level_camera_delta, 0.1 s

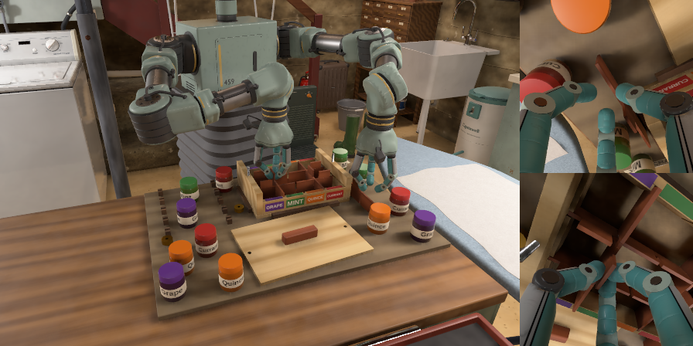R 32 467 866, 0 100 -1, 95 0 32, 0, tips 0 -9 146, 5 4 145, -5 4 146. L 264 463 801, 0 100 0, -95 0 -31, 22, tips 0 19 146, 16 -10 146, -17 -9 147. Base. Camera 549, 0 47 88, 100 1 0

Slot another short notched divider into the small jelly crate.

R501508500500500500539t500529480i467480466m533480466 L499524500500500500499t500500500i500500500m500500500 B500500500
